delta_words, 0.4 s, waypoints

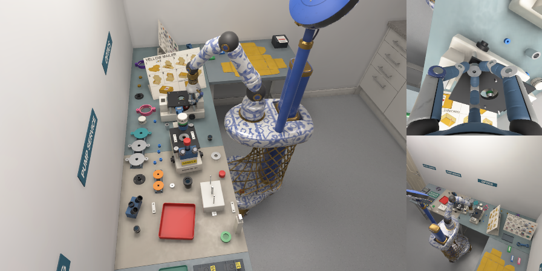R -61 1135 1309, 1 100 0, -100 1 -10, 20, tips 0 -18 145, 16 8 145, -15 10 146. Base. Camera 2093, 0 75 66, 100 0 0

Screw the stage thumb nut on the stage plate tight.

R right 1 up 1 near 1 cw 51 close 14t500521489i473487482m525483481 B500500500
